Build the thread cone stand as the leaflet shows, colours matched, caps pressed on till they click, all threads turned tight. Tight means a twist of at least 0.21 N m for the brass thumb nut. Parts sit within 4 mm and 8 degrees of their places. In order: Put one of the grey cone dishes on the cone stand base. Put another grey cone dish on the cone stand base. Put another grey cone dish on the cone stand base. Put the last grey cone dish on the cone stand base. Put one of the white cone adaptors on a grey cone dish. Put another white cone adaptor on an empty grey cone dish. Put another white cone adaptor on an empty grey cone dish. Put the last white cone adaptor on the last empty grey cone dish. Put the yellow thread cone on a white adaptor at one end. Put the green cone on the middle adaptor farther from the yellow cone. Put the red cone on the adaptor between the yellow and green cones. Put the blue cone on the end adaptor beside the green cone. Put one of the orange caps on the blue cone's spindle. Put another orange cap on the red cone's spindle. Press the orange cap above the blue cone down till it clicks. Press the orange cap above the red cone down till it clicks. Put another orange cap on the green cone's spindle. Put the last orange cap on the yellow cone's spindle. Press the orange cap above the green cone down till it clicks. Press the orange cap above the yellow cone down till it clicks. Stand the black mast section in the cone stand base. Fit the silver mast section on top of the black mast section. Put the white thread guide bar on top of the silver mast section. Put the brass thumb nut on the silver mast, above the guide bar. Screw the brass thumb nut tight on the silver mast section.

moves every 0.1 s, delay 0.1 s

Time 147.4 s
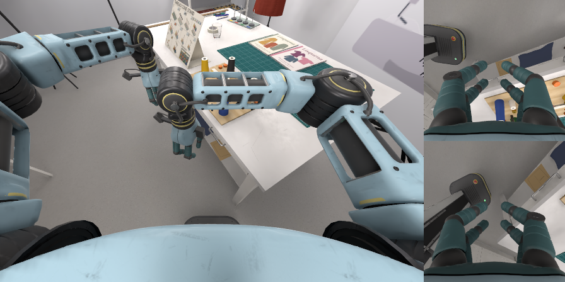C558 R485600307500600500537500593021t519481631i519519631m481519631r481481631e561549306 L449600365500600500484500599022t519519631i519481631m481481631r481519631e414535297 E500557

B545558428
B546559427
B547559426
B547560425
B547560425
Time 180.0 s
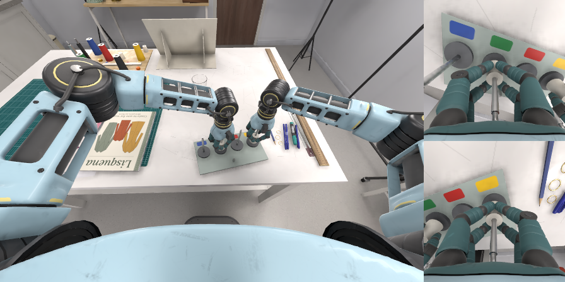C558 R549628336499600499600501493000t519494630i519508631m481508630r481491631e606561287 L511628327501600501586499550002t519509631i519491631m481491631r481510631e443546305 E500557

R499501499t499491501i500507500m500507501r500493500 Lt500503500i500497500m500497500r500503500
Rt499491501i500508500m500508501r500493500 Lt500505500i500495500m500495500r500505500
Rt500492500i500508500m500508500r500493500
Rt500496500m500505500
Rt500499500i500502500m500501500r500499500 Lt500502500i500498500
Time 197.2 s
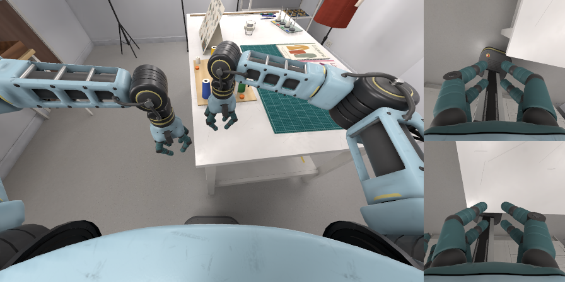C558 R510600333501600500599499516022t518481631i519519631m481519631r481481631e580550302 L473600308501600500595499531021t519519631i519481631m481481631r481519631e400532287 E500557

B504527490
B504525491
B503522493
B503519494
B502515495
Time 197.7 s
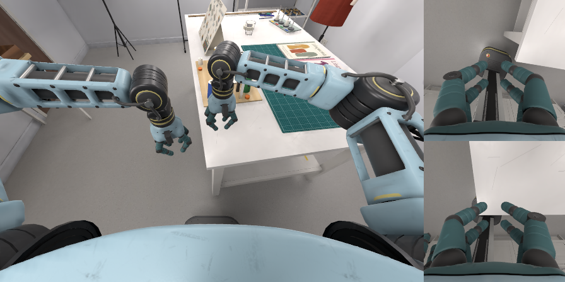C558 R510600333501600500599499516022t518481631i519519631m481519631r481481631e580550303 L473600308501600500595499531021t519519631i519481631m481481631r481519631e400532287 E500557

B502512495
B501510496
B501507497
hold
B501502499
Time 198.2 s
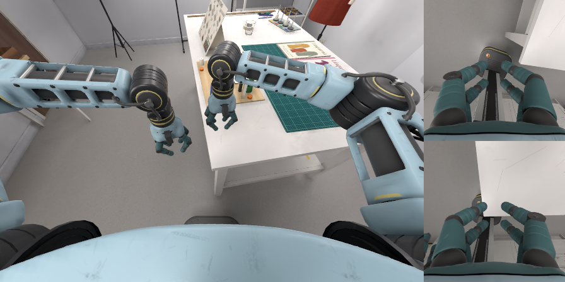C558 R510600333501600500599499516022t518481631i519519631m481519631r481481631e580550303 L472600308501600500595499531021t519519631i519481631m481481631r481519631e400532287 E500557

B502504498
B504507495
B506510492
B508515488
B511519485
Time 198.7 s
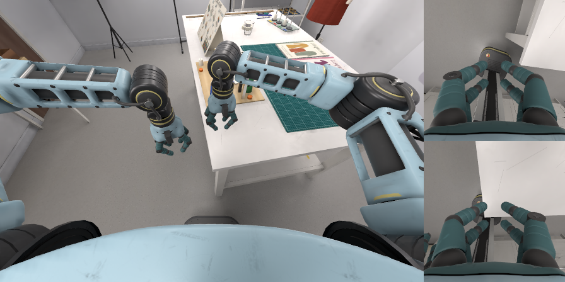C558 R510600333500600500599500516022t518481631i519519631m481519631r481481631e579550303 L472600308500600500595500531021t519519631i519481631m481481631r481519631e399533287 E500557

B513522483
B515525480
B517529477
B519533474
B521536472
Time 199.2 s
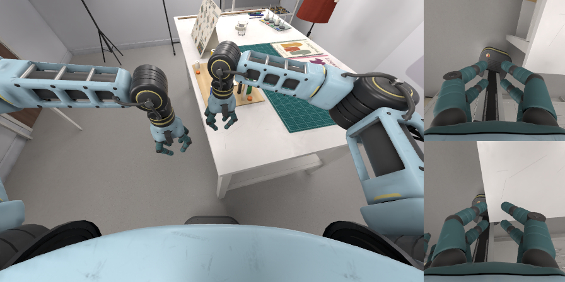C558 R510600333500600500599500516022t518481631i519519631m481519631r481481631e579550303 L472600308500600500595500531021t519519631i519481631m481481631r481519631e400533287 E500557

B523538470
B525541467
B527544465
B529547463
B530550461
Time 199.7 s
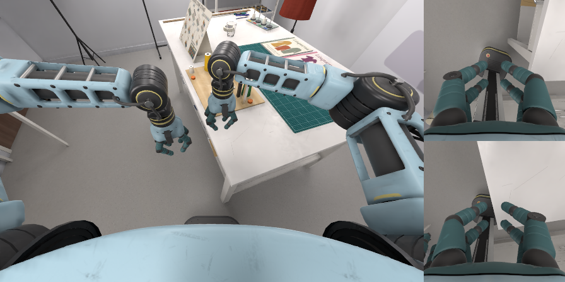C558 R510600333500600500599500516022t518481631i519519631m481519631r481481631e580550303 L472600309500600500595500531021t519519631i519481631m481481631r481519631e400533287 E500557

B532552458
B533554457
B534556455
B536558454
B537560452
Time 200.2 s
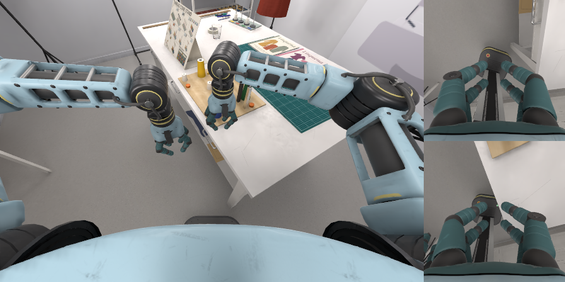C558 R510600333500600500599500516022t518481631i519519631m481519631r481481631e580550303 L472600309501600500595500531021t519519631i519481631m481481631r481519631e400533287 E500557

B538561452
B539562450
B540563449
B540564448
B540565449
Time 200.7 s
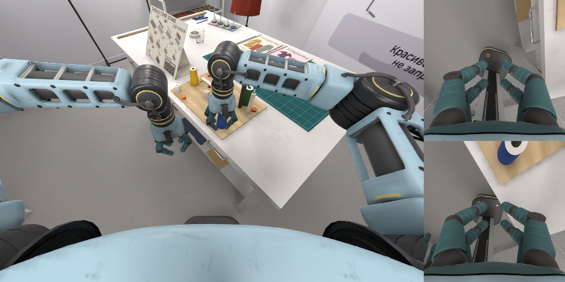C558 R510600333501600500599499516022t518481631i519519631m481519631r481481631e580550303 L472600309501600500595499531021t519519631i519481631m481481631r481519631e400533287 E500557

B540565448
B541565448
B541566447
B541566448
B541565448
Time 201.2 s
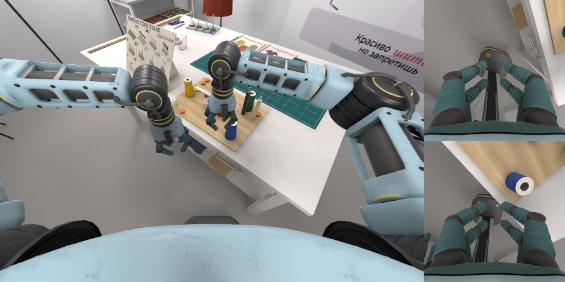C558 R510600333501600500599499516022t518481631i519519631m481519631r481481631e580550303 L472600309501600500595499531021t519519631i519481631m481481631r481519631e400533287 E500557

B540564448
B540563449
B539563450
B538562451
B537560452
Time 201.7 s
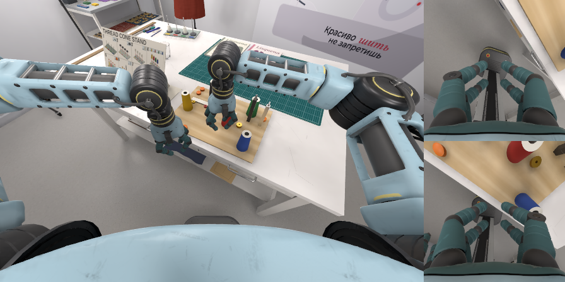C558 R510600333500600500599499516022t518481631i519519631m481519631r481481631e578550303 L472600308501600500595499531021t519519631i519481631m481481631r481519631e398532291 E500557

B536558453
B535556455
B534555456
B533553458
B531550460
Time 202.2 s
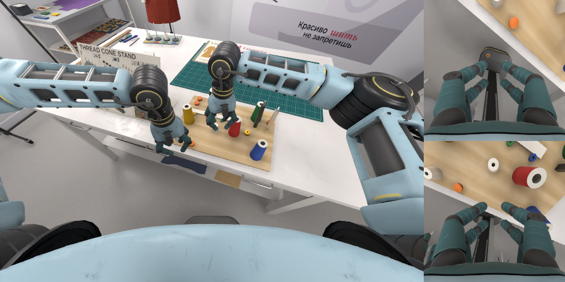C558 R510600333501600500599499516022t518481631i519519631m481519631r481481631e580550303 L473600308501600500595499531021t519519631i519481631m481481631r481519631e400532287 E500557

B529548462
B527545464
B525543466
B524539469
B522537471
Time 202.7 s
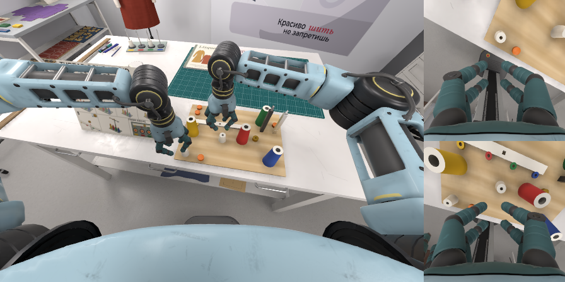C558 R510600333501600500599499516022t518481631i519519631m481519631r481481631e579550303 L473600308501600500595499531021t519519631i519481631m481481631r481519631e399532289 E500557

B520533474
B517530476
B516527479
B514524482
B511519485
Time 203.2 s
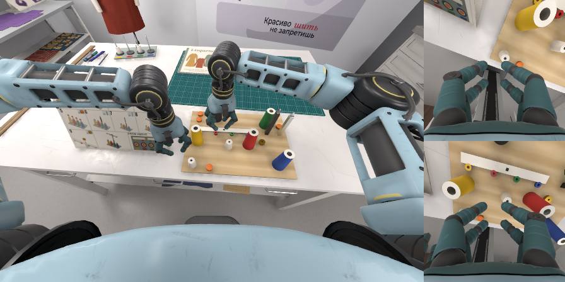C558 R510600333501600500599499516022t518481631i519519631m481519631r481481631e580550302 L473600308501600500595499531021t519519631i519481631m481481631r481519631e400532287 E500557

B509515487
B507512490
B505509493
B502505496
hold
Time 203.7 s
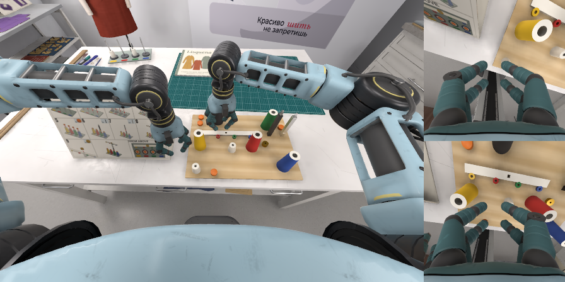C558 R510600333501600500599499516022t518481631i519519631m481519631r481481631e580550302 L473600308501600500595499531021t519519631i519481631m481481631r481519631e400532287 E500557

hold
hold
hold
hold
hold
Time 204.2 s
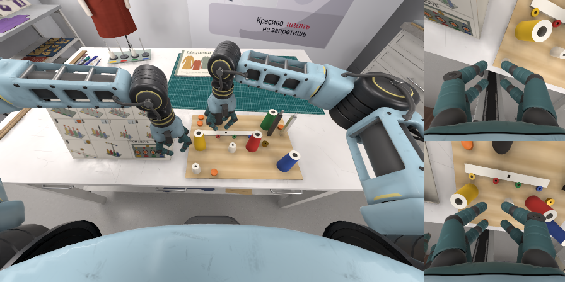C558 R510600333500600500599500516022t518481631i519519631m481519631r481481631e580550303 L472600308501600500595500531021t519519631i519481631m481481631r481519631e400532287 E500557

hold
hold
R510509494 L510509495
R521520490500501500500 L520520491500501500500
R535534485 L533534486
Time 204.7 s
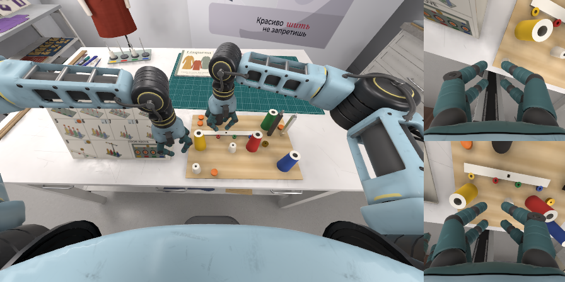C558 R513603332501600500599499516022t518481631i519519631m481519631r481481631e583551302 L475603307501600500595500531021t519519631i519481631m481481631r481519631e403533289 E500557

R542542482500502501500 L540542484500502501500
R536543484 L534543486
R523538488 L522537490
R509524493 L509525494
R501512496
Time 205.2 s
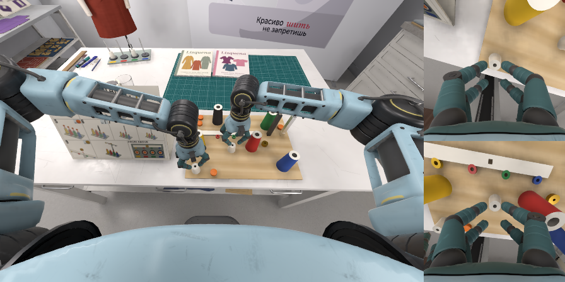C558 R524619326499600500599501514022t518481631i519519631m481519631r481481631e594558296 L486619303499600500596501530021t519519631i519481631m481481631r481519631e414539298 E500557

hold
R500500499
hold
hold
R501507501 L500507500
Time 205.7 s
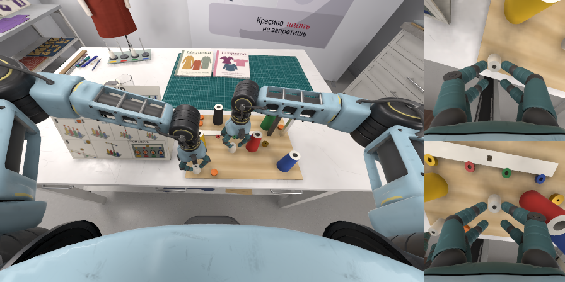C558 R525620326500600500599500514022t518481631i519519631m481519631r481481631e595559296 L486620303500600500596500530021t519519631i519481631m481481631r481519631e415540298 E500557

R501515501 L500515500501500499500
R500523501 L500523500
R500525500 L500525499e504510503
R500522499 L500522499
R500516499500500500500 L500516499
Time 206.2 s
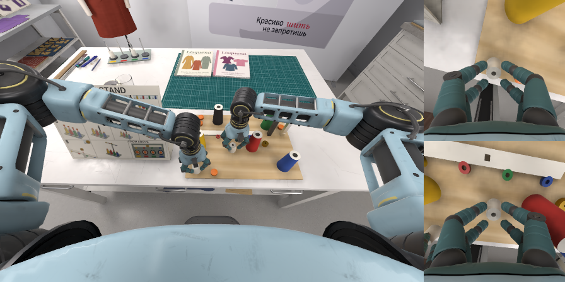C558 R525627327500600500599500514022t518481631i519519631m481519631r481481631e594561296 L487627303500600500596499530021t519519631i519481631m481481631r481519631e416543299 E500557

R500509499 L500509499
hold
hold
Rt500505500i500496500m500495500r500504500 Lt500496500i500505500m500504500r500496500
hold
